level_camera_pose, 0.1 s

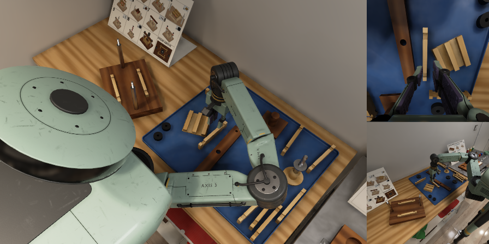R 138 963 682, 0 100 1, -72 0 69, 23. Base. Camera 1046, 2 82 57, 100 -2 0
R535741420500600501428500569023 B500500500

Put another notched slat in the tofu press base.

R536742419501600501429500570023
